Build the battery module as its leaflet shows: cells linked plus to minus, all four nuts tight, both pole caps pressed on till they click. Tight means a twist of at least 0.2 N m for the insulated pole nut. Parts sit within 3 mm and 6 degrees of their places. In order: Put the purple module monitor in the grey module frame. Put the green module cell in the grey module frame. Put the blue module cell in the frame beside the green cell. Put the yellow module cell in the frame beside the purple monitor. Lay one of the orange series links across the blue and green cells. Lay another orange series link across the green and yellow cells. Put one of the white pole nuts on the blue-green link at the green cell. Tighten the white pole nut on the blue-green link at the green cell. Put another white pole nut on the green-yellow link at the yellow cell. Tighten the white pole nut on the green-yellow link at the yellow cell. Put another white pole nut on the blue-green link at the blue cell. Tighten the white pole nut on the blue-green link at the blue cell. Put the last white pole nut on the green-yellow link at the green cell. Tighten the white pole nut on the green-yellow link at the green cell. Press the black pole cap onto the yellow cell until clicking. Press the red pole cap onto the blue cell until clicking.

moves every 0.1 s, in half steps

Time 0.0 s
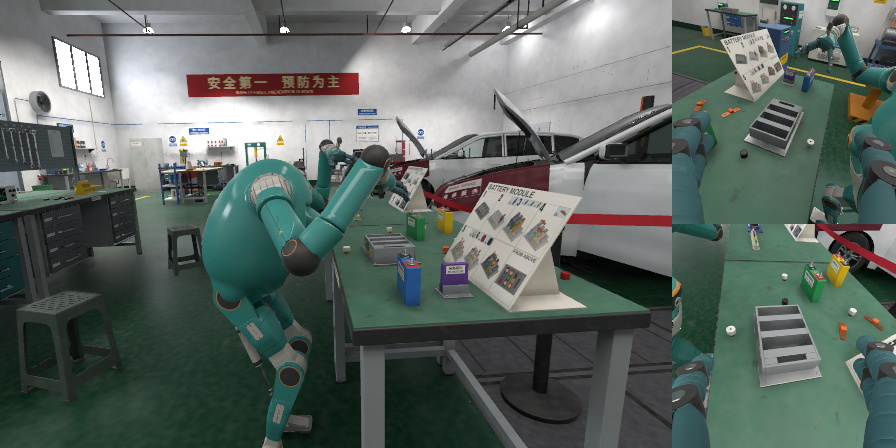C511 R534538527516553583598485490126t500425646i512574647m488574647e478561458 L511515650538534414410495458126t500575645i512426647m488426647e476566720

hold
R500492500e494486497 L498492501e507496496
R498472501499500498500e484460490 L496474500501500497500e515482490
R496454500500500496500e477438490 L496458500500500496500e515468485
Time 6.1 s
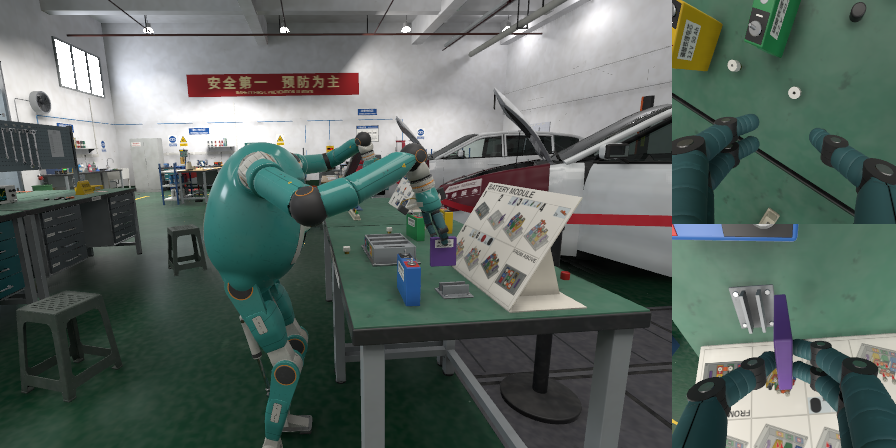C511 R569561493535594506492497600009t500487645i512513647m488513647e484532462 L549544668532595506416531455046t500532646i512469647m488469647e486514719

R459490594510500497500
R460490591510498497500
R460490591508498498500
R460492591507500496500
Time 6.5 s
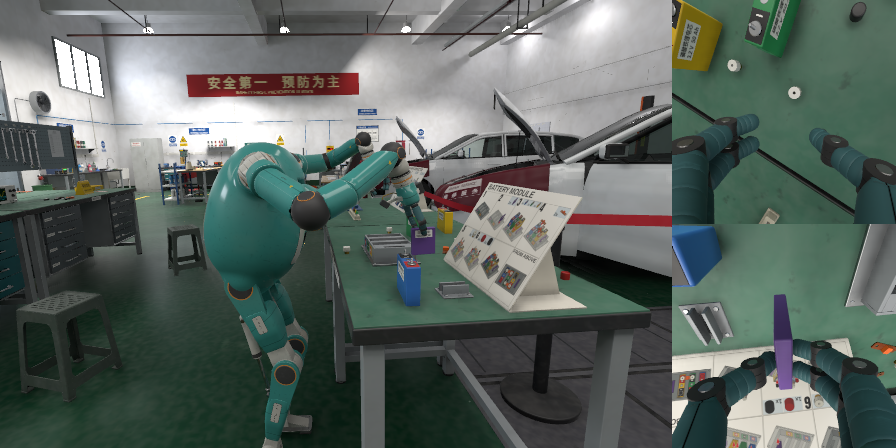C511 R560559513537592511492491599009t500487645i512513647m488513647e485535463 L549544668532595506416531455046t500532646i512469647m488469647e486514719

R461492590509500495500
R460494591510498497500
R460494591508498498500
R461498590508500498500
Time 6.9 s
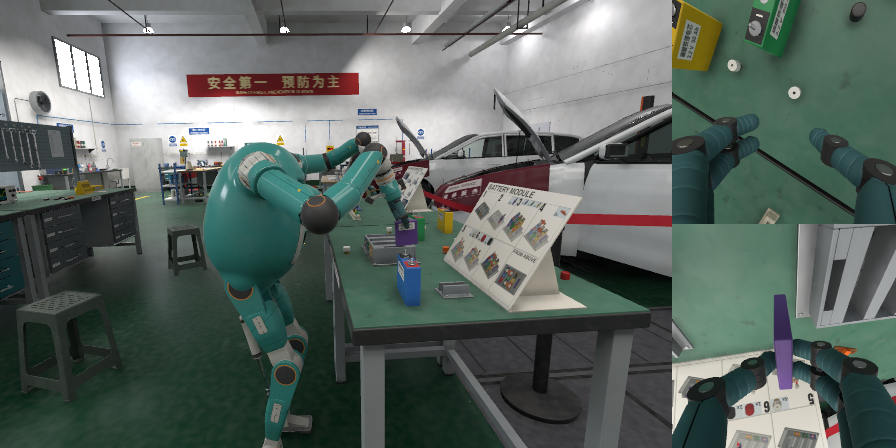C511 R551557534540590516491486599009t500487645i512513647m488513647e491539468 L549544668532595506416531455046t500532646i512469647m488469647e486514719

R463508585508500498500
R466516577507500496500
R479512547
R494504514503498501500
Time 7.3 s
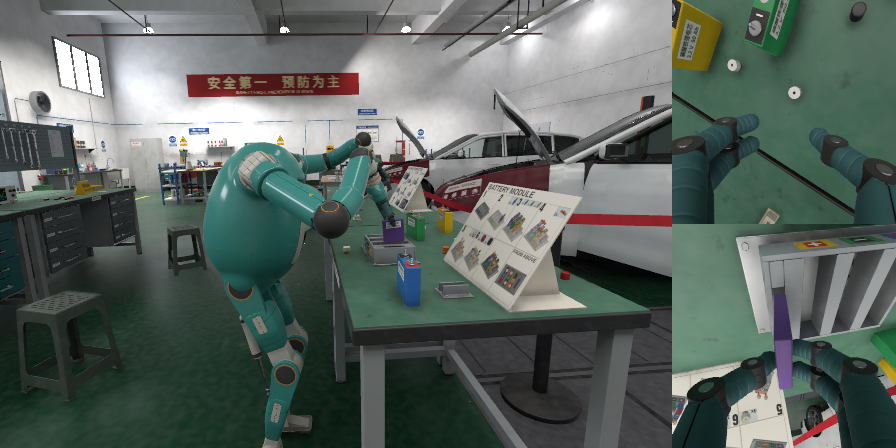C511 R545559549543588520491482598009t500487645i512513647m488513647e497543476 L549545668532595506416531455046t500532646i512469647m488469647e486514719

hold
hold
hold
hold
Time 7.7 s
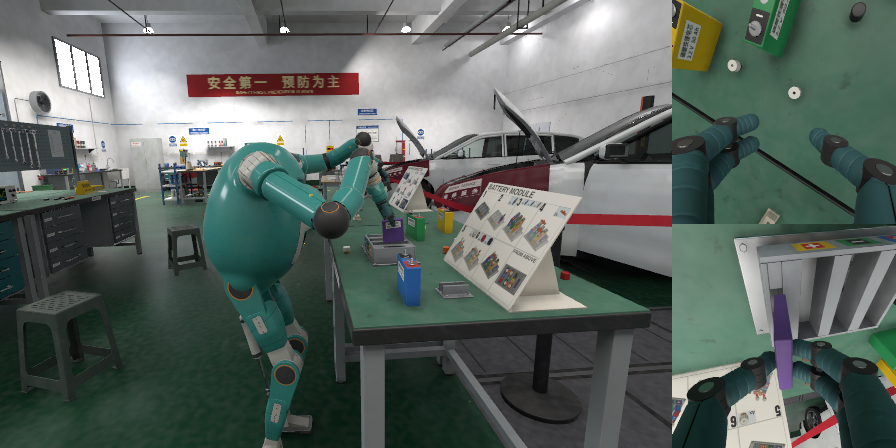C511 R544560549542588521490481598009t500487645i512513647m488513647e496543475 L549544668532595506416531455046t500532646i512469647m488469647e486514719

R503512501501500497500
R504522500502500495500
R503520501
R500510500
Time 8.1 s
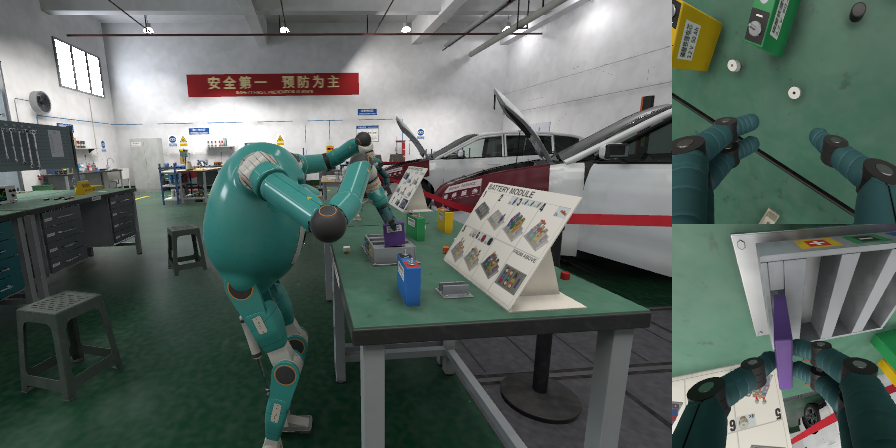C511 R545563549544587522490481598009t500487645i512513647m488513647e494545475 L549544668532595506416531455046t500532646i512469647m488469647e486514719

R498504496
R495504494
R495506496
R501510502498500501500
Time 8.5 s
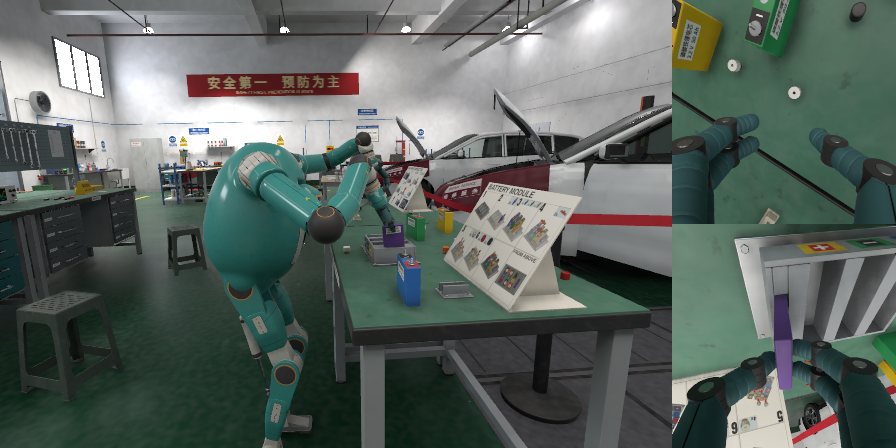C511 R544564549544587522490481598009t500487645i512513647m488513647e493546474 L549544668532595506416531455046t500532646i512469647m488469647e486514719

R506518512488500506500
R511526521477500512500e548482540 L500500500
R509538518476500510500e539478531
R505546509485500506500e517494516
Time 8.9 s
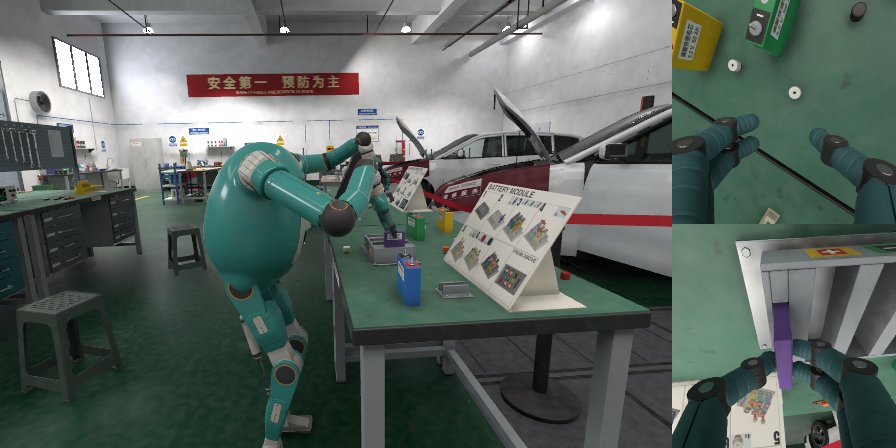C511 R546572552538592508490495599009t500487645i512513646m488513647e500543480 L549544668532595506416531455046t500532646i512469647m488469647e486514719

R501538502493500504500
R500522500
hold
hold
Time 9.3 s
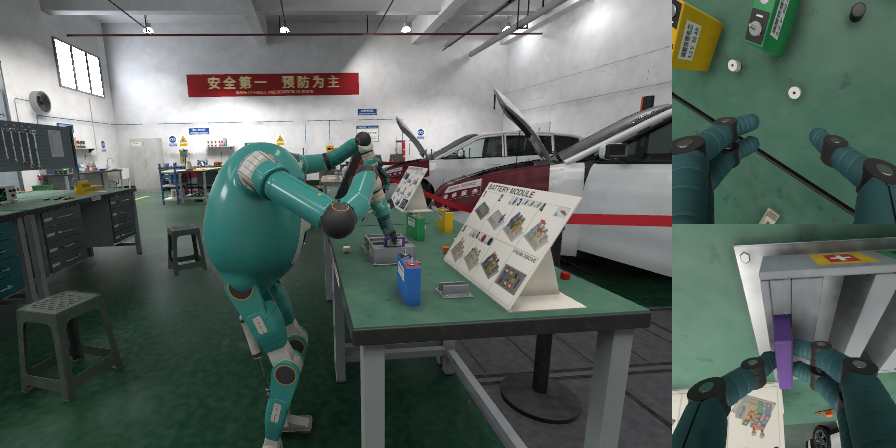C511 R546576552537593507491496599009t500487645i512513646m488513647e501544481 L549544668532594506416531455046t500532646i512469647m488469647e486514719

R500504500
hold
Rt500508497i500494498m500494498
R500502500t500503499i500498499m500498499
Rt500499500i500501500m500501500
Rt500498500i500502500m500502500
R500494500t500496500i500503500m500503500
R499458498t500496500i500504500m500504500e512464494
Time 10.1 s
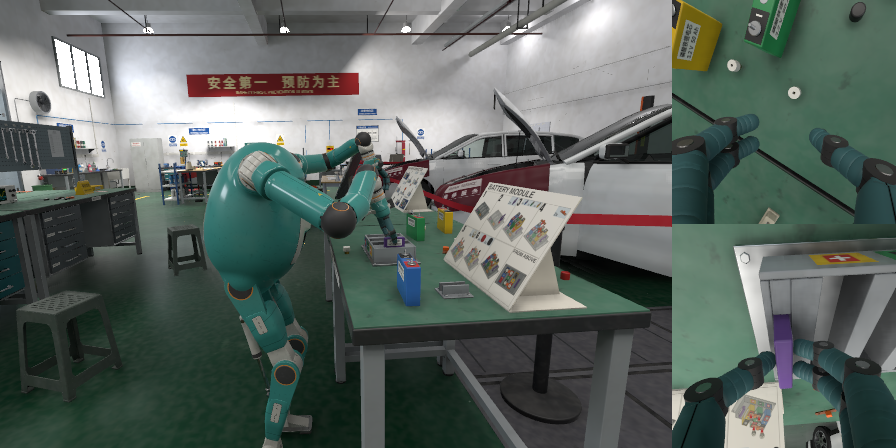C511 R546574552536593507490496599015t500484645i512516647m488516647e501544481 L549545668532595506416531455046t500532646i512469647m488469647e486514719

R499422494e520426487
R498418470498500501500t500498500e506408468
R496432441495500503500e482420453
R497444420493500504500t500499500
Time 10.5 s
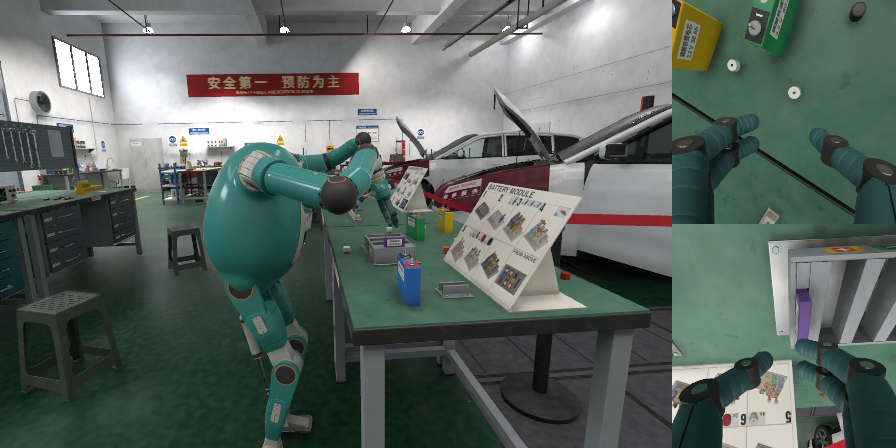C511 R546558543536593505491499600020t500481645i512518647m488518647e501527474 L549544668532595506416531455046t500532646i512469647m488469647e486514719

R497450413493502504500
R497458413493502504500
R497462413491502505500
R496466410491502505500
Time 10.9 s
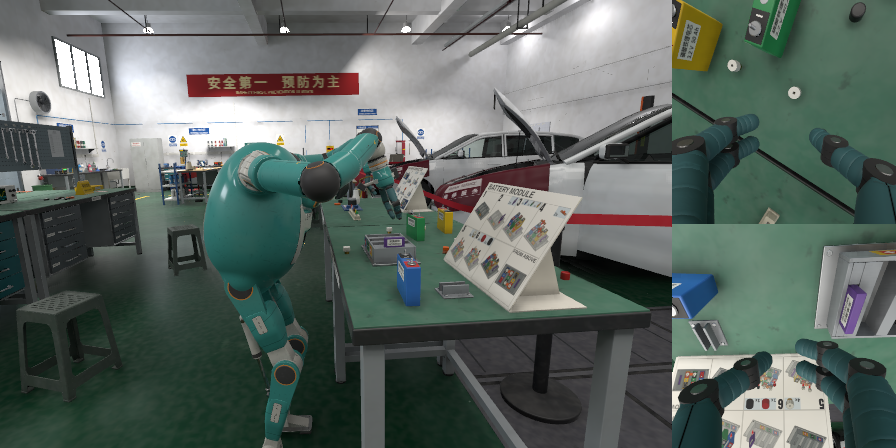C511 R545548523533594499492504600021t500481645i512518647m488518647e491518464 L549544668532595506416531455046t500532646i512469647m488469647e486514719

R496472407490502503500
R497486412490502503500
R497502420493500504500
R497506452496500502500
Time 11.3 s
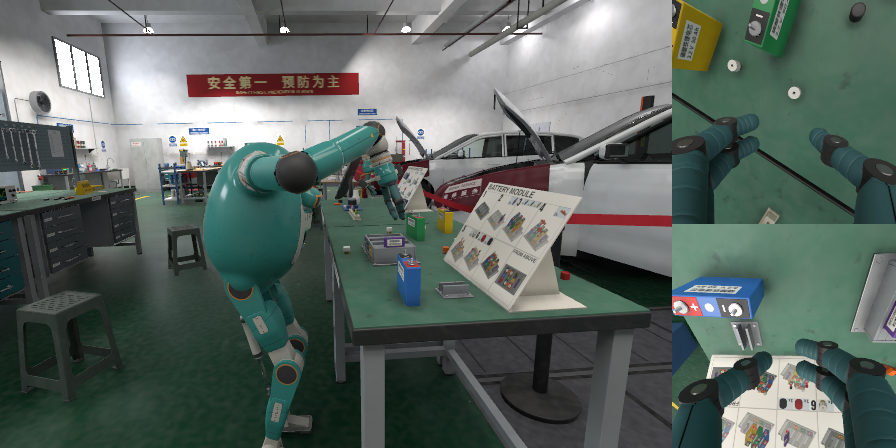C511 R544546505531595494492509599021t500481645i512518647m488518647e478512456 L549544668532595506416531455046t500532646i512469647m488469647e486514719

hold
hold
hold
hold
hold
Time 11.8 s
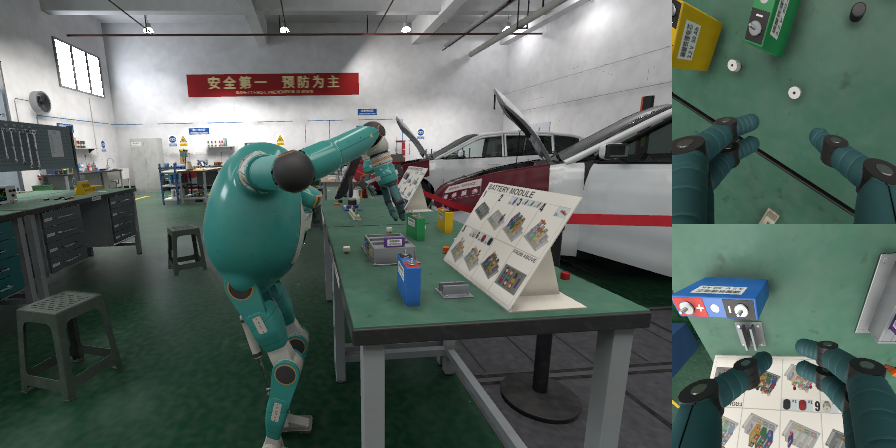C511 R544546504531595493493509599021t500481645i512518647m488518647e476511456 L549544668532595506416531455046t500532646i512469647m488469647e486514719

B501503496
B503508489
B504514480
B506520473
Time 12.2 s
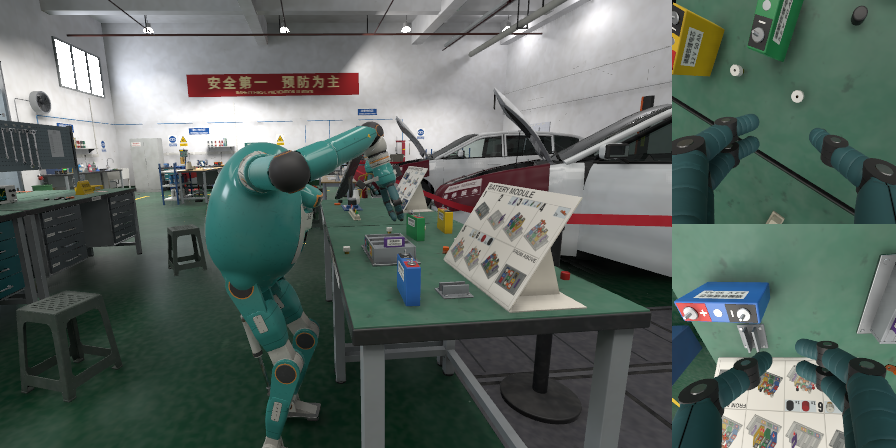C511 R542547504531595492496509599021t500481645i512518647m488518647e473511457 L552544667532594505415531458046t500532646i512469647m488469647e491514721

R501498502 B508525466
B509529461
B510532457
B511533455
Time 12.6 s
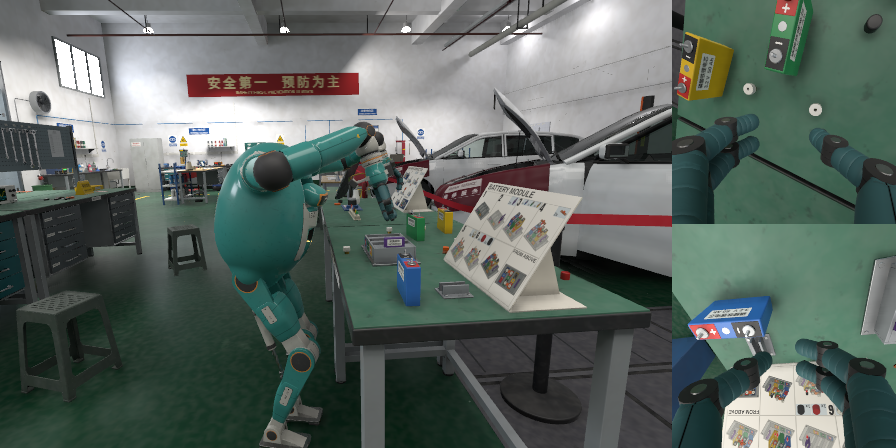C511 R536546504530595489507509599021t500481645i512518647m488518647e462511466 L565544665533595501411531468046t500532646i512469647m488469647e511514726

B512534453
B512534453
B511533454
B510531458
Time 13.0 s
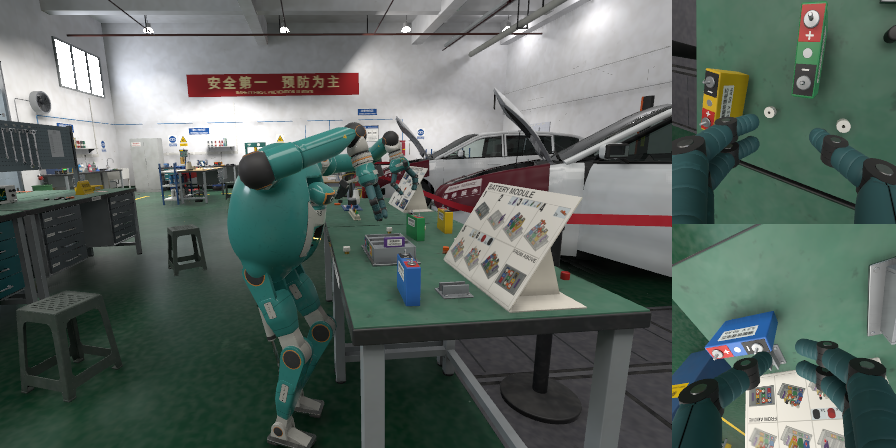C511 R529546505528595485522509597021t500481645i512518647m488518647e450511478 L581544661532595496407531481046t500532646i512469647m488469647e536514728

B509527462
B508523468
B506519474
B504514481
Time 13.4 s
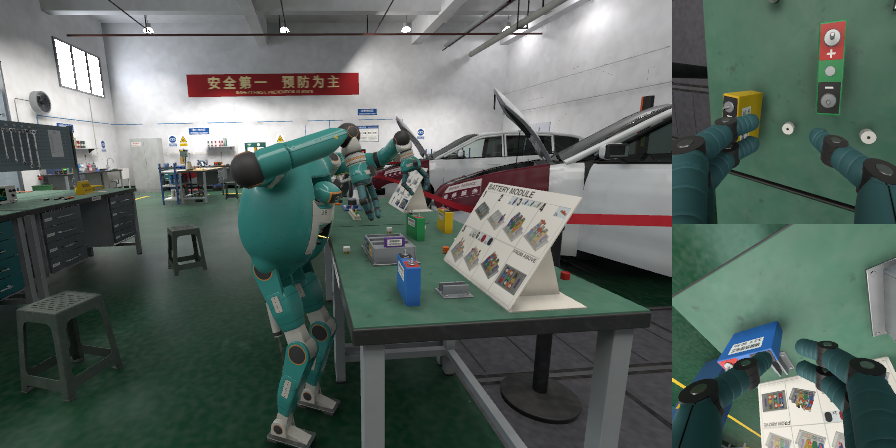C511 R524546507526595482531509594021t500481645i512518647m488518647e443511488 L592545656532595493405531491046t500532646i512469647m488469647e553514728

B502507489
hold
hold
hold
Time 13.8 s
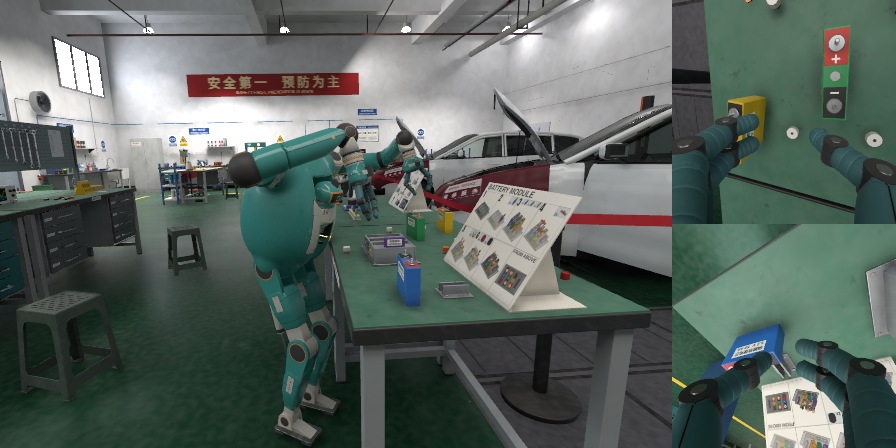C511 R523546506526595481533509594021t500481645i512518647m488518647e441511489 L593544655532595493405531493046t500532646i512469647m488469647e556514727

hold
hold
hold
hold
